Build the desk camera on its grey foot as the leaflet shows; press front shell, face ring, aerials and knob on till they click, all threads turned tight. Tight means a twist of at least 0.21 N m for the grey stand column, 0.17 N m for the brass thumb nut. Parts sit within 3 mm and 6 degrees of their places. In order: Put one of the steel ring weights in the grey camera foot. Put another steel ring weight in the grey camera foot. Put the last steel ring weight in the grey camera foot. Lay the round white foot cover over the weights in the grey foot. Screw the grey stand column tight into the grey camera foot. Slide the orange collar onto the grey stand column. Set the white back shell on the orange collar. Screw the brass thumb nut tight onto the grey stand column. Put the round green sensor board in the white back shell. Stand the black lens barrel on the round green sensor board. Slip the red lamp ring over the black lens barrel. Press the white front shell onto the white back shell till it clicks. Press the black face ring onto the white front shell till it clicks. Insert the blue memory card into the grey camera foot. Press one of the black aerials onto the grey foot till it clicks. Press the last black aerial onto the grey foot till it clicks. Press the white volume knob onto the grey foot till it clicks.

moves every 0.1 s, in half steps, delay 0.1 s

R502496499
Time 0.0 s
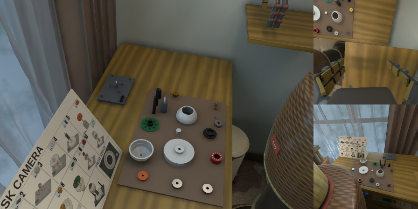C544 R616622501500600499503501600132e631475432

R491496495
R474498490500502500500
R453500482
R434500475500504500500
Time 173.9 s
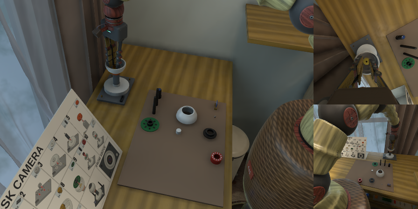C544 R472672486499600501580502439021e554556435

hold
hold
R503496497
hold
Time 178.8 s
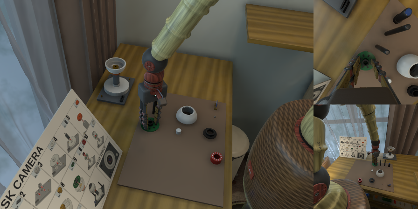C544 R511700436500600499589500545038e562541414

hold
hold
hold
hold
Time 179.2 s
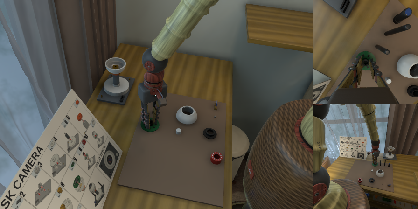C544 R511700436500600499589500545022e562541414

hold
hold
hold
hold
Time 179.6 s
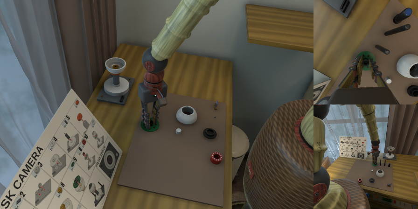C544 R511700436500600499589500545021e562541414

R502478499
R501456498502496501500
R491430502502474501500
R480416505500452500500
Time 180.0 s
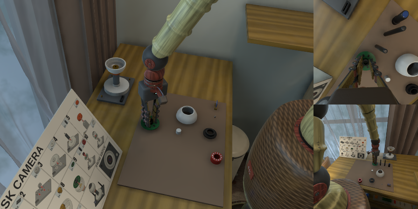C544 R511695436500600500588500548021e565536412

R459410511500438500500
R446414520501432498500
R433422531501428498500
R429430538500428500500
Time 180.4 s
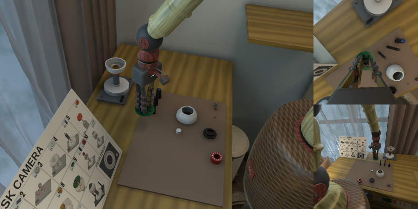C544 R502677439500600500558500582021e567530411

R430440548500428500500
R431444557499428502500
R437454565500428500500
R441458574501428502500
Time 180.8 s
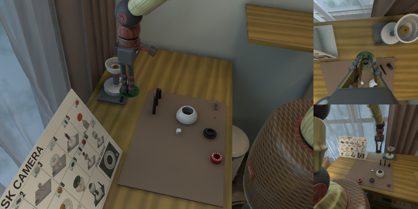C544 R486665450500600499509501600021e563534416

R449466583501428502500
R455472589501428502500
R469482593502428501500
R477490595503430503500
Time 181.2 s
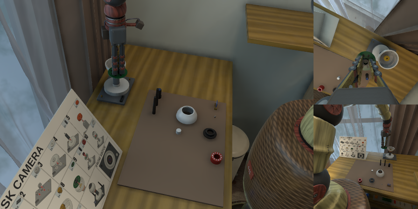C544 R476659468501600499457502590021e558543426

R486502583503438503500
R497512568503450503500
R501522538502472501500
R502524513502490501500
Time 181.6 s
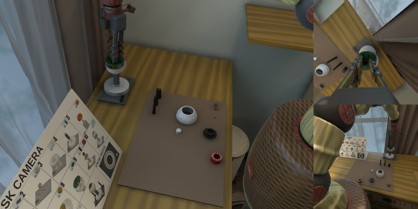C544 R473662486500600499424501565021e556551434

R501516496
R502504494
hold
hold
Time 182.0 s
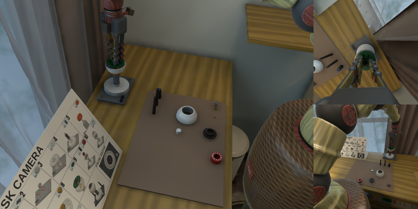C544 R473665486500600500424500564021e555552434

hold
hold
R503496497
hold
hold
